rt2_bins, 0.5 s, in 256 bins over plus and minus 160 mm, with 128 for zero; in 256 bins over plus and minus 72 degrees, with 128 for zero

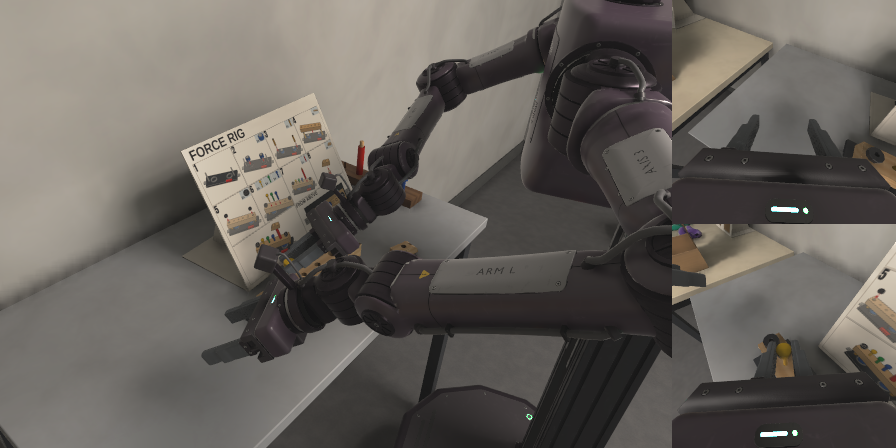R 477 220 120, 60 56 -57, 68 -73 0, 20. L 467 447 160, 80 14 -58, 17 -99 0, 70. Base. Camera 165 864 684, 28 -78 -55, -93 -37 5

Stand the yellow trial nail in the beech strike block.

0 128 128 118 128 128 128 252 128 128 128 128 128 128 93 128 128 128
